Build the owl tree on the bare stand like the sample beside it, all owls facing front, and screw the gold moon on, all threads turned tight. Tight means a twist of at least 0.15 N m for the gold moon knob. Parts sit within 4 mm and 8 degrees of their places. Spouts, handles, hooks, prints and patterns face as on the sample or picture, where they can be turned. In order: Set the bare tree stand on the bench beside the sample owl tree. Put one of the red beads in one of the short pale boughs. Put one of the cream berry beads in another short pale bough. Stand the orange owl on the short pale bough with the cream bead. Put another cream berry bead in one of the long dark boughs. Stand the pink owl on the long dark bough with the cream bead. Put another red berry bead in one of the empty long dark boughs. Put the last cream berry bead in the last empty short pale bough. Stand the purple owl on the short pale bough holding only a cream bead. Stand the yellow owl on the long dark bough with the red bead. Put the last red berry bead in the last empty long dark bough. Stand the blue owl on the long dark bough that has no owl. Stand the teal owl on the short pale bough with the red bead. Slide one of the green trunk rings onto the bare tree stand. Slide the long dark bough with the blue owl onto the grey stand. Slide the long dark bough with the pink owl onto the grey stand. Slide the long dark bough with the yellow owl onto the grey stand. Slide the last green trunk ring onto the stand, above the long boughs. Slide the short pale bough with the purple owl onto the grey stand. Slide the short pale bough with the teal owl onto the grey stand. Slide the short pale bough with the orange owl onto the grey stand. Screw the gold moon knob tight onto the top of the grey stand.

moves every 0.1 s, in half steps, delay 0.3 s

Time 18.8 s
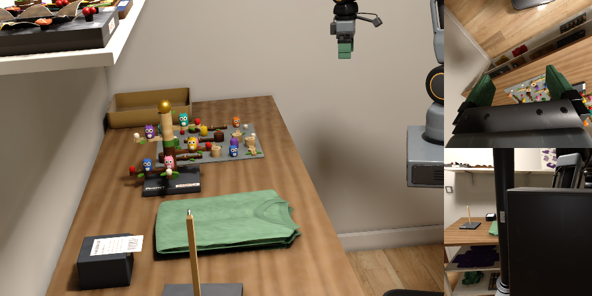C520 R590612766500600500475500403094e646543706

hold
B499500503
B498500509
B496500519
B494500529
R500500498 B492500538
B490500546
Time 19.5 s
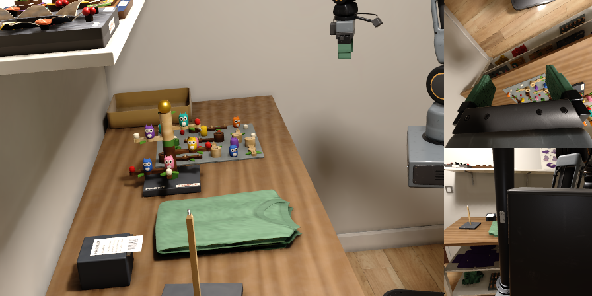C520 R589612765500600500476500403094e646543705

B488499553
B487499560
B486499564
B484499570
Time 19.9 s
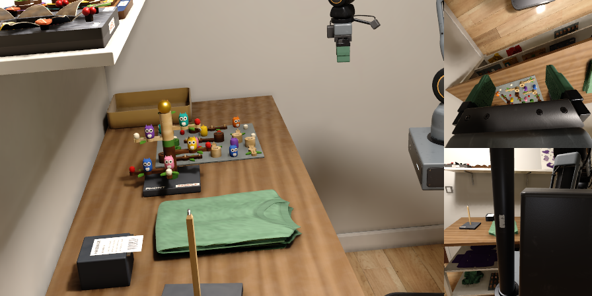C520 R584612751500600500491500400094e650543701

B483499574
R500500498 B483499578
B482499580
B482498581
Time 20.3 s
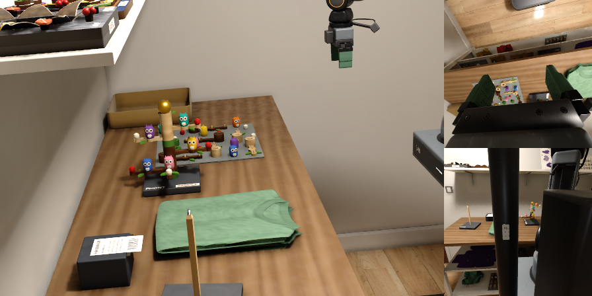C520 R581612732500600500512500401094e655543696

B482498582
B483498578
B483499576
B484499572
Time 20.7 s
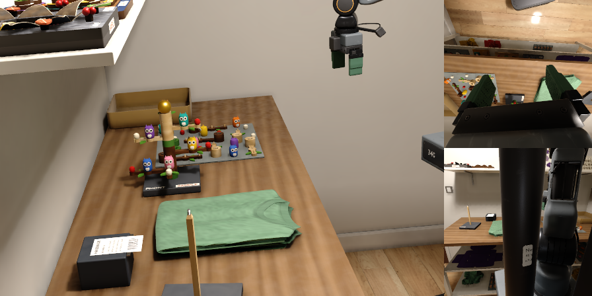C520 R582612707500600500536500407094e663543692

B484499569
B486499563
R500500502 B487499557
B489499550
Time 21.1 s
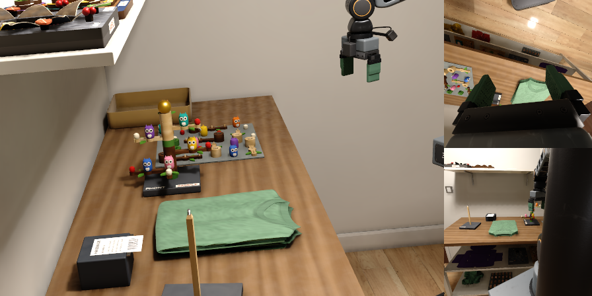C520 R588612687500600501556500417094e671543690

B491499542
B493499533
R498500500 B494499524
B496499515
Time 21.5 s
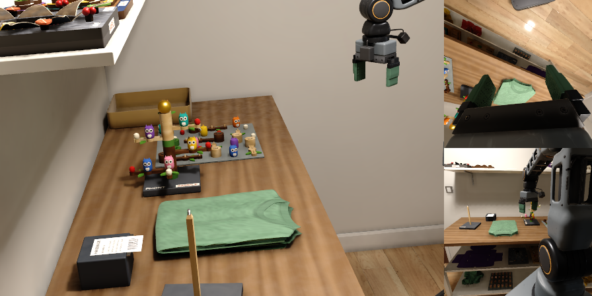C520 R596612674500600500568500427094e677543689

R498500502 B499499507
B505499501
B513499498
B523499497
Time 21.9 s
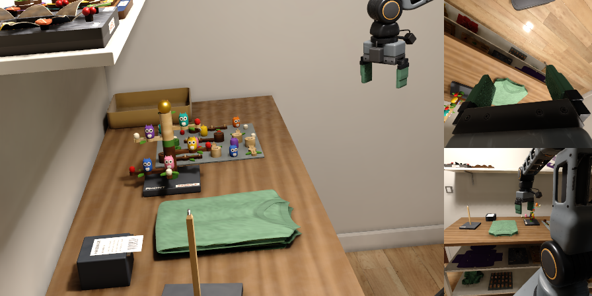C520 R598612670500600500572500430094e678543690

B533499498
B542500498
B550500497
B556500494
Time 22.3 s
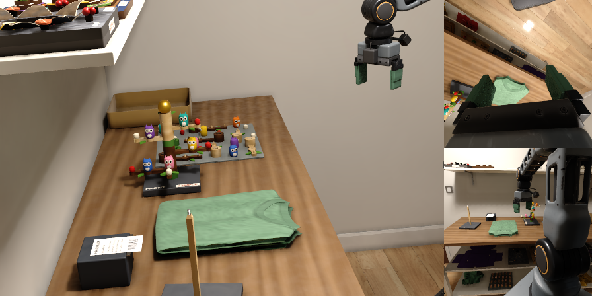C520 R591612666500600500570500429094e672543683

B561499492
B564499491
B566500492
B567500492
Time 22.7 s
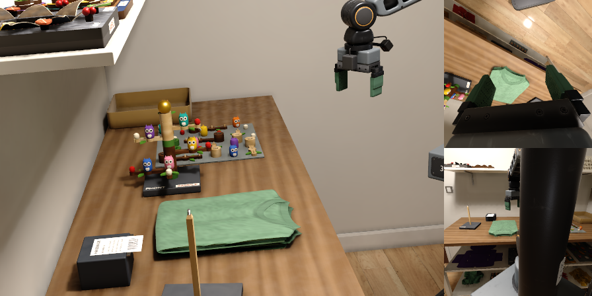C520 R573612651500600500569500428094e654543667

B566500490
B563499490
B559500491
B554500492
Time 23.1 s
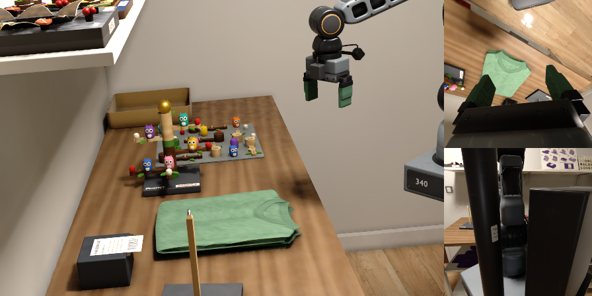C520 R550612634500600501567500426094e632543648

B547500493
B539500493
B530500495
B520500497
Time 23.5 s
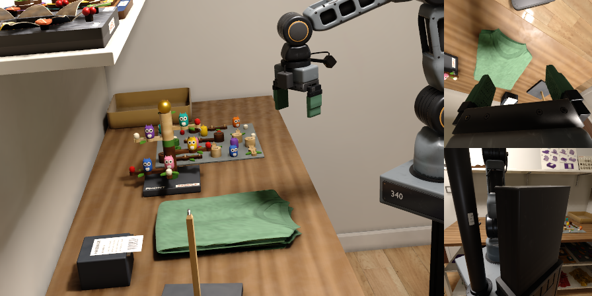C520 R532612621500600501565500424094e614543633

R502498502 B510500498
hold
hold
hold
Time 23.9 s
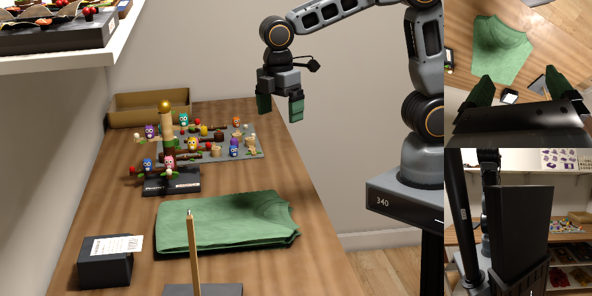C520 R524612615500600501564500423094e606543627

hold
R482504471496504503500 B500500500
R462506438493510507500
R446510416492516512500
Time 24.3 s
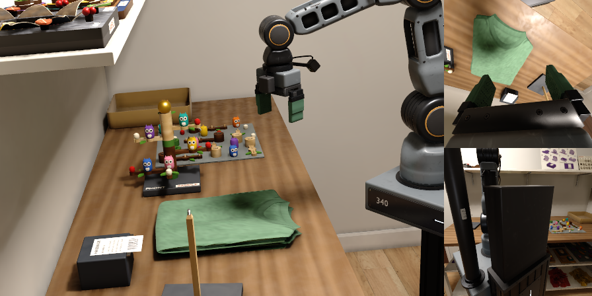C520 R524612616500600500564500423094e606543627

R440510407489518516460
R437510402486522521460
R435510400486526523460
R433510398486528525500
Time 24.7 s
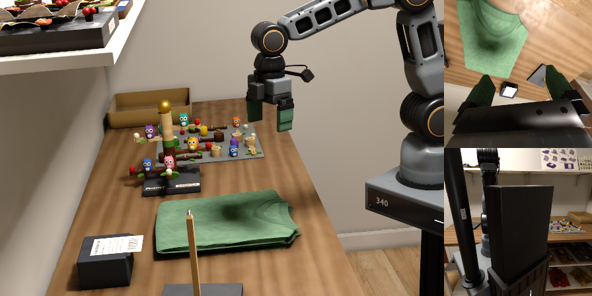C520 R514614599492600495556500417094e598545623

R433510400487528529460
R436510404487528531460
R435508402489530530460
R433508402491530530462
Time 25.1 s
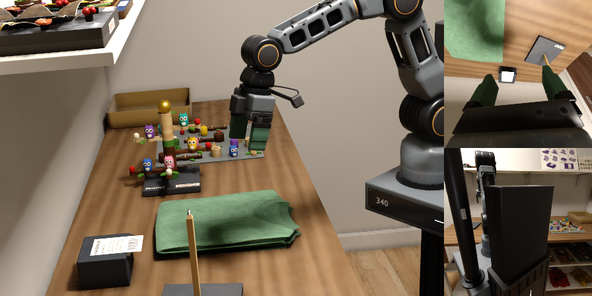C520 R500616577472595489538501407073e589548616

R434508404493528530500
R436508404495526527500
R436508406496522525500
R438508408498520523500
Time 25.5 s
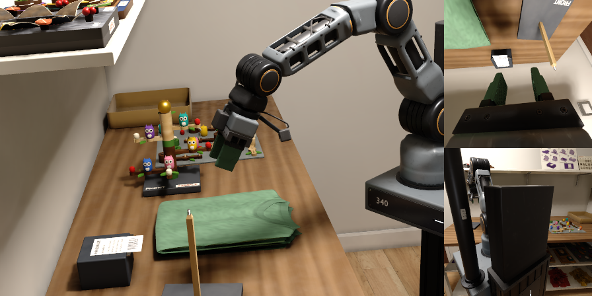C520 R487618558452587491519501402042e582553608

R444508417498516521500
R459506440499512514500
R475502466499506508500
R489498484
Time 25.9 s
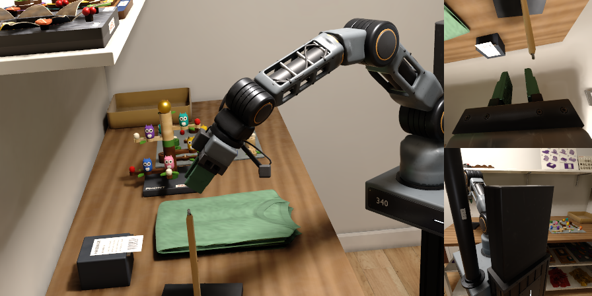C520 R473620536436577499502500400026e569571590

hold
R498500500
hold
hold
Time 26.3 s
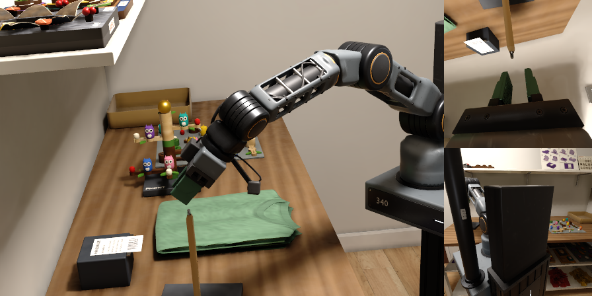C520 R469620531433574501499500400026e567577586

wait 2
R503524504
R503546506
R501546504
R500532502
R500516500
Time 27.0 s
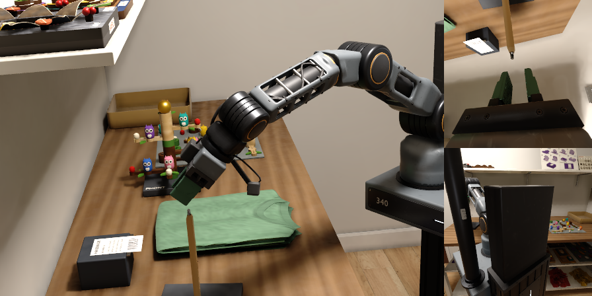C520 R470622531433574500499500400026e567577586

hold
hold
R500500500500502500473
hold
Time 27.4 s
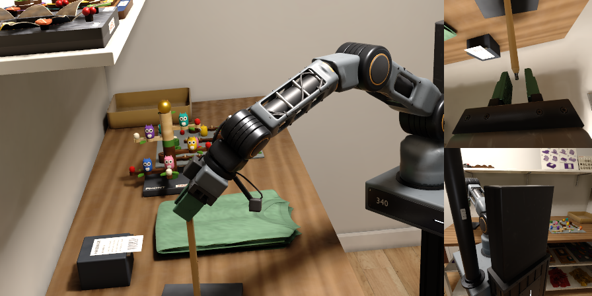C520 R470630532433574501499500400026e566578586

R500502500
hold
hold
hold
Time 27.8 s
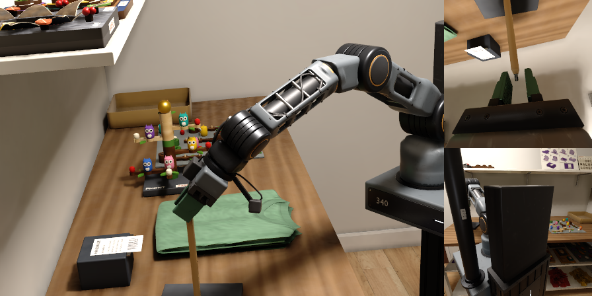C520 R470630532433574501498500400026e566578586

hold
hold
hold
hold
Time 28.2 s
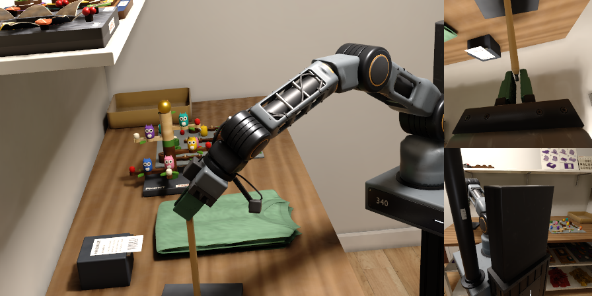C520 R470630532433575501498500400012e566578586

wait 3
R500498500
hold
R500496500
hold
R500494500
R500492500
hold
R500490500
R502490500
R502494500
hold
hold
R502502500
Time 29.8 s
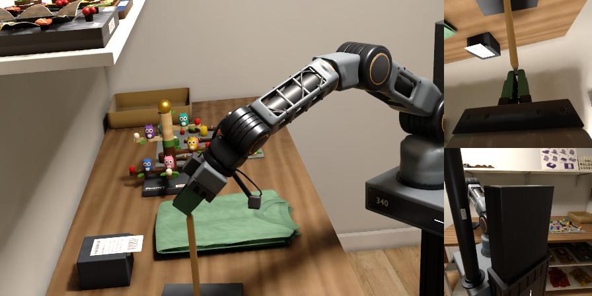C520 R469628532433574501498500400005e566577586

R502500502
R502494502
R503488504
R505478505
R506468511
R507456515500498500500
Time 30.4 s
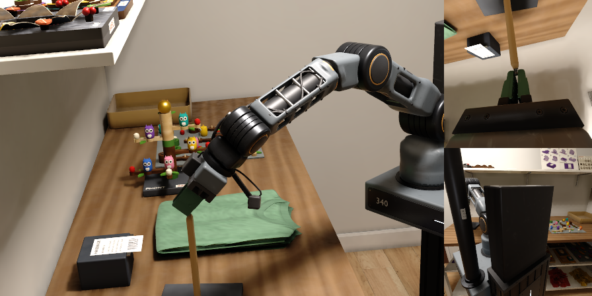C520 R469628532433574501498500400005e566577586

R510452519
R515444526
R517442536
R518446545498498502500
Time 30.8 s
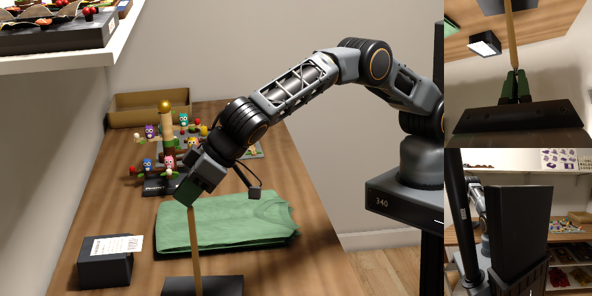C520 R470622535434575501499500400005e568573588

R520456553
R524456563500498502500
R527456572500498500500
R529460582500498500500
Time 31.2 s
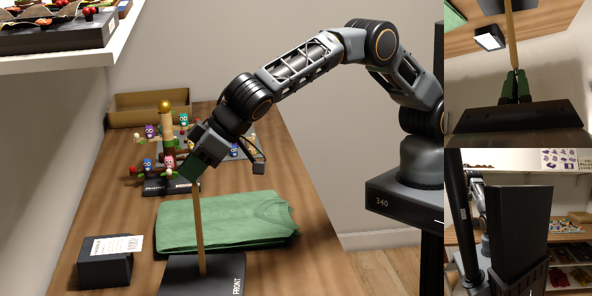C520 R473613544433574499500500400005e574564596

R531466590502498500500
R534470597502496500500
R538472605500496500500
R541476610
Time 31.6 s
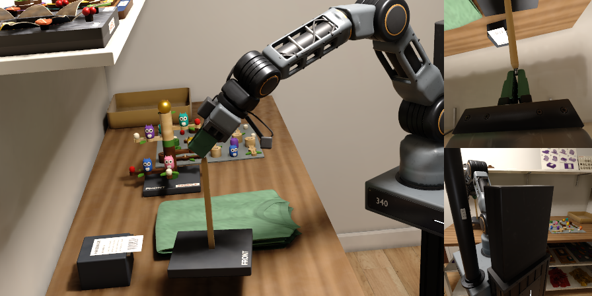C520 R479607561433574498503500400005e583553607

R541480614500498500500
R542482618500496500500
R543484622500496500500
R543488622502496502500
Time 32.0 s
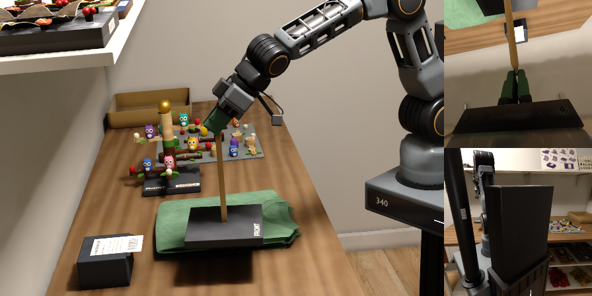C520 R486604585433575496506500400005e596546619

R543488624502496502500
R543488626500496500500
R543488626500496500500
R543492622502496500500
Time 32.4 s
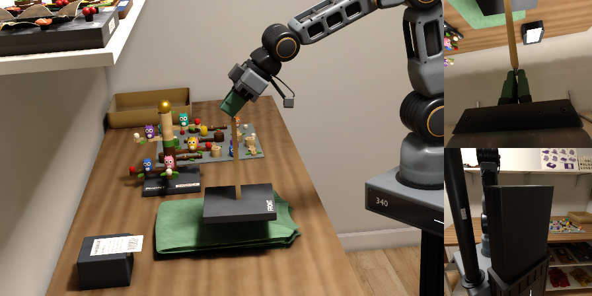C520 R495603612433574493510500400005e609543627

R541492623502496500500
R540494621500496500500
R540496617500496502500
R539500611
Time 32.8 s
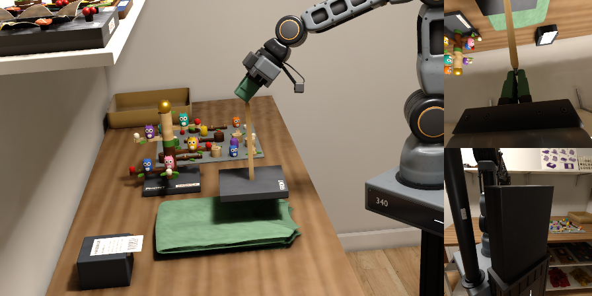C520 R504603640434575491513500401005e617542628

R536504607500498500500
R533510600500496500500
R531514592500496500500
R530516584
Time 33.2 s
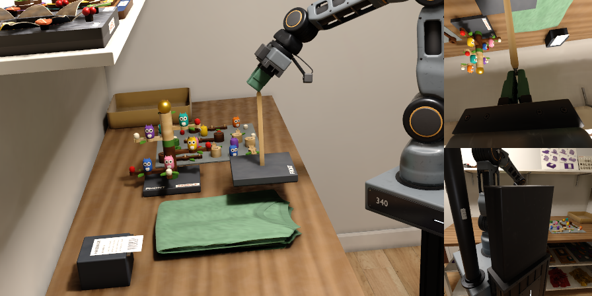C520 R512605665434574489516500401005e615542629

R526520577500498500500
R522524565
R518526556500498500500
R518530543
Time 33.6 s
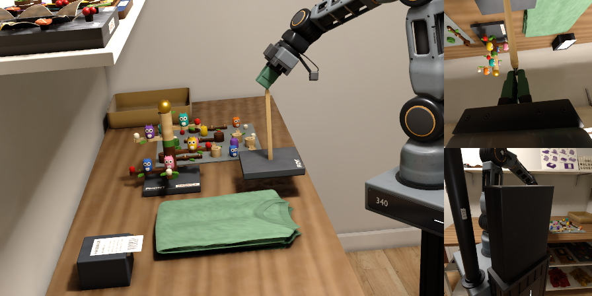C520 R518610683434574488519500402005e609543635

R515530536500498498500
R513526528
R510522523
R508520513
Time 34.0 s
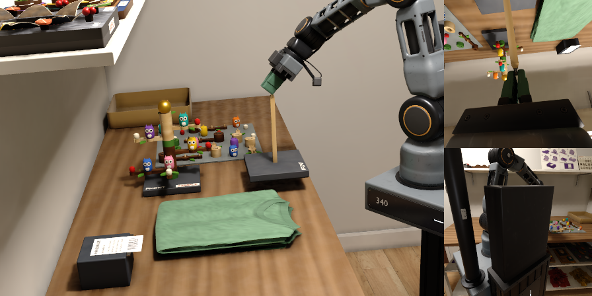C520 R521619694434574486520500402005e604545643

R508516509
R507512505
R505506503
R504502501
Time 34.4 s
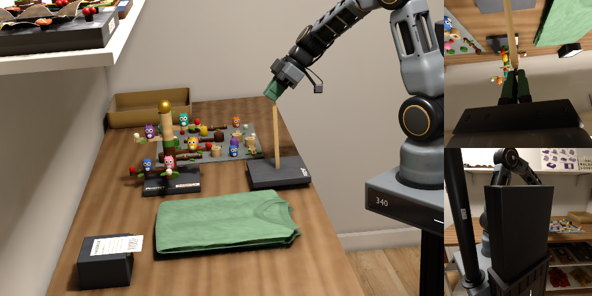C520 R522624697434574486521500402005e602546646

R504498499
R504496499
R504496499
hold
